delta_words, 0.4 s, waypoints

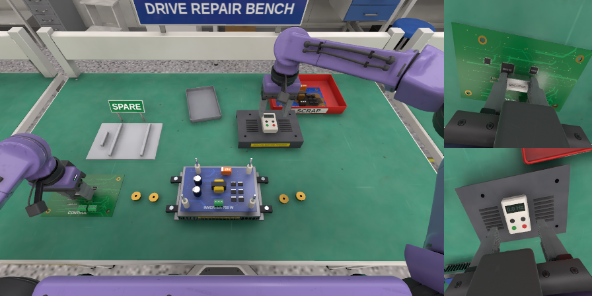R 163 462 459, 0 100 0, 100 0 0, 64. L -408 552 218, 0 100 0, 100 0 0, 36. Base. Head 0 56. Camera 572, 0 82 57, 100 0 0

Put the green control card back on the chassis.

R right 0 L up 15 tipaway 0 close 16 B500500500 E500500
